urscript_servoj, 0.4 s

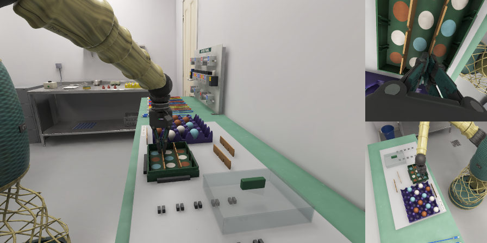R joints 131 42 42 112 -67 -65 -26, 687 -228 50, 0 0 -100, -98 20 0, 2. Torso joints 544. Base. Camera 521 -870 355, 35 89 -30, 93 -36 0
servoj([2.2850, 0.7400, 0.7359, 1.9580, -1.1711, -1.1314, -0.4623])
rq_move(250)
set_torso([0.544])
set_base([0.000, 0.000, 0.0000])

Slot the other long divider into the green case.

servoj([2.2839, 0.7395, 0.7357, 1.9575, -1.1714, -1.1289, -0.4624])
rq_move(218)
set_base([0.000, 0.000, 0.0003])
